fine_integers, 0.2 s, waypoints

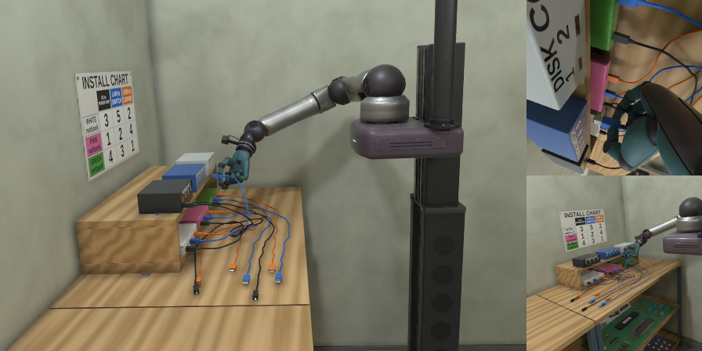R 565 -65 153, 47 88 -3, 0 -3 -100, 2, tips 18 34 106, 19 57 108, 7 45 63, -11 42 56, -22 42 51. Base. Camera 341 1432 496, 5 -97 -22, -100 -4 -5
56534,-6490,15280,-15650,3806,-3882,170,1778,3443,10621,1887,5692,10827,673,4533,6276,-1052,4245,5578,-2209,4181,5054,0,0,0

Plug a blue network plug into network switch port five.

57061,-6413,15290,-15673,4089,-3733,0,1956,5052,9701,2182,4087,9755,674,4458,6240,-1075,4267,5564,-2135,4099,5121,1,2,1
